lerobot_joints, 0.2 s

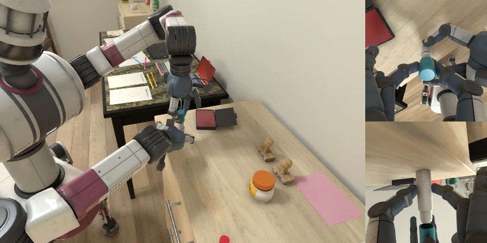R joints 124 10 91 88 118 39 55, 594 229 875, -14 82 -55, -99 -17 0, 17, tips 0 -21 144, 23 84 143, 0 14 145, -23 80 145. L joints 161 49 73 107 -64 -95 145, 596 238 952, 0 0 -100, 0 -100 0, 18, tips 0 20 144, 23 -78 145, 0 -16 146, -23 -78 145. Torso joints 32. Camera 896 -297 1391, -38 70 -61, 88 48 0
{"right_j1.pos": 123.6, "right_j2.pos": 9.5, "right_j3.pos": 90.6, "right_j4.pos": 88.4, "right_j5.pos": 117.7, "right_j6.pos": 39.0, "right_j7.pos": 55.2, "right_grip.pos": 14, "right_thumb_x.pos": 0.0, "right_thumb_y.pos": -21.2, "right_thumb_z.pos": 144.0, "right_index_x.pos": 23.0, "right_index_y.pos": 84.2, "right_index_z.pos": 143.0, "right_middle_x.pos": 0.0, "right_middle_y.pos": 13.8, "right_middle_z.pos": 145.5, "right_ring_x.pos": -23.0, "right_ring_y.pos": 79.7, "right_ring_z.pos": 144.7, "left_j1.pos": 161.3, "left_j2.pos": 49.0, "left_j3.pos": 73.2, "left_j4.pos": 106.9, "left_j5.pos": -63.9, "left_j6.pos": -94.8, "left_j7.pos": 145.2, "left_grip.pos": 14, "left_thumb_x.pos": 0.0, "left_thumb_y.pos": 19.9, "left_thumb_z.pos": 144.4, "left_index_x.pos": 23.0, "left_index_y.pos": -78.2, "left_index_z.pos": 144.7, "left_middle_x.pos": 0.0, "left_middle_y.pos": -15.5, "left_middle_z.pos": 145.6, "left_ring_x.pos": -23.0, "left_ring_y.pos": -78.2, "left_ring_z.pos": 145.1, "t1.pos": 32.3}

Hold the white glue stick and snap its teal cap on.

{"right_j1.pos": 123.5, "right_j2.pos": 9.5, "right_j3.pos": 90.6, "right_j4.pos": 88.4, "right_j5.pos": 117.7, "right_j6.pos": 39.0, "right_j7.pos": 55.1, "right_grip.pos": 2, "right_thumb_x.pos": 0.0, "right_thumb_y.pos": 1.0, "right_thumb_z.pos": 134.0, "right_index_x.pos": 23.0, "right_index_y.pos": 88.6, "right_index_z.pos": 140.4, "right_middle_x.pos": 0.0, "right_middle_y.pos": -19.8, "right_middle_z.pos": 125.8, "right_ring_x.pos": -23.0, "right_ring_y.pos": 79.3, "right_ring_z.pos": 144.9, "left_j1.pos": 161.0, "left_j2.pos": 49.2, "left_j3.pos": 72.9, "left_j4.pos": 107.4, "left_j5.pos": -64.3, "left_j6.pos": -94.1, "left_j7.pos": 145.3, "left_grip.pos": 2, "left_thumb_x.pos": 0.0, "left_thumb_y.pos": -4.5, "left_thumb_z.pos": 133.3, "left_index_x.pos": 23.0, "left_index_y.pos": -77.8, "left_index_z.pos": 144.8, "left_middle_x.pos": 0.0, "left_middle_y.pos": 19.9, "left_middle_z.pos": 125.9, "left_ring_x.pos": -23.0, "left_ring_y.pos": -78.4, "left_ring_z.pos": 145.0, "t1.pos": 32.3}
